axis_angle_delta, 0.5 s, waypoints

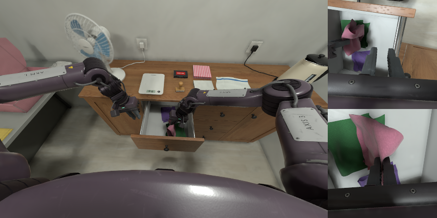R 480 -39 697, -1 31 -95, 0 95 31, 3. L 420 165 866, -7 -31 -95, -3 95 -31, 18. Base. Head 3 54. Camera 129 5 1360, 58 3 -82, 5 -100 0

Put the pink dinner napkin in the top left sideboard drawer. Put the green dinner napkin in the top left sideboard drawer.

right position: 0.0 8.5 -7.0; rotation: 1.00 0.04 -0.03 13.9; gripper: 0.4
left position: 0.0 0.0 0.0
base: 0.0 0.0 0.0
head: -0.1 0.1
